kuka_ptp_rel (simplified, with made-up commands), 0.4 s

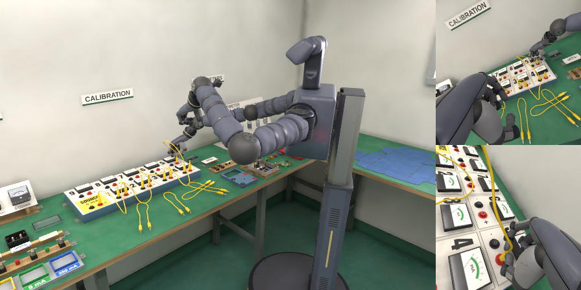R joints 65 18 -72 55 63 -44 25, 711 -61 73, -4 24 -97, 97 26 2, 0, tips 17 36 104, 24 53 106, 7 45 63, -10 43 56, -22 42 51. L joints 92 71 -66 117 97 -75 29, 467 242 372, -8 -20 -98, -92 38 0, 14, tips 17 -27 107, 17 -67 107, 6 -43 74, -10 -40 66, -21 -39 60. Torso joints 719. Base. Camera -9 1333 776, 30 -88 -37, -95 -32 0

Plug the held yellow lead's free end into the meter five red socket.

R: PTP_REL {A1 0.56, A2 0.48, A3 0.17, A4 1.28, A5 -0.30, A6 -1.01, A7 0.86}
L: PTP_REL {A1 0.04, A2 0.04, A3 0.03, A4 0.06, A5 0.03, A6 -0.03, A7 0.03}
L: GRIP(13.1)
